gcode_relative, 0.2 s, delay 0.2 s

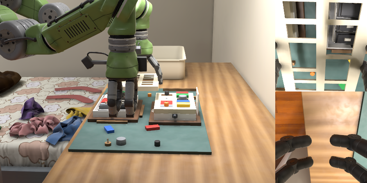R 472 -376 149, 0 0 -100, 4 100 0, 24, tips 18 -20 130, 18 20 130, -18 20 131, -18 -20 131. L 489 138 105, 1 0 -100, -100 4 -1, 126, tips 18 71 147, 18 -71 147, -18 -71 147, -18 71 147. Base. Camera 544 -1186 430, -5 96 -27, 100 5 -2

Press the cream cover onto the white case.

T1 G91 G1 X0.0 Y0.0 Z0.0 A0.0 B0.0 C0.0 S23.7
T2 G91 G1 X-28.4 Y-25.1 Z-3.6 A0.0 B0.0 C0.0 S111.6
